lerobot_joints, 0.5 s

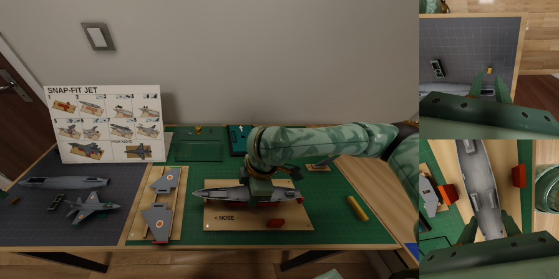R joints 84 55 -83 137 114 -112 44, 360 -199 863, 0 0 -100, -96 27 0, 51. L joints 81 56 -62 55 111 -112 3, 568 535 865, 1 0 -100, 49 87 0, 26. Torso joints 248. Base. Camera 185 -23 1287, 70 -20 -68, -28 -96 0
{"right_j1.pos": 84.1, "right_j2.pos": 55.1, "right_j3.pos": -83.4, "right_j4.pos": 137.2, "right_j5.pos": 113.6, "right_j6.pos": -111.9, "right_j7.pos": 43.6, "right_grip.pos": 46, "left_j1.pos": 81.1, "left_j2.pos": 56.3, "left_j3.pos": -61.9, "left_j4.pos": 55.3, "left_j5.pos": 111.3, "left_j6.pos": -111.8, "left_j7.pos": 2.9, "left_grip.pos": 23, "t1.pos": 247.7, "forward.pos": 0.0, "left.pos": 0.0, "turn_left.pos": 0.0}

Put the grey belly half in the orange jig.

{"right_j1.pos": 82.2, "right_j2.pos": 54.9, "right_j3.pos": -83.8, "right_j4.pos": 136.6, "right_j5.pos": 111.0, "right_j6.pos": -111.0, "right_j7.pos": 42.7, "right_grip.pos": 41, "left_j1.pos": 81.1, "left_j2.pos": 56.3, "left_j3.pos": -61.9, "left_j4.pos": 55.3, "left_j5.pos": 111.3, "left_j6.pos": -111.8, "left_j7.pos": 2.9, "left_grip.pos": 23, "t1.pos": 247.8, "forward.pos": 0.1, "left.pos": -0.1, "turn_left.pos": 0.0}
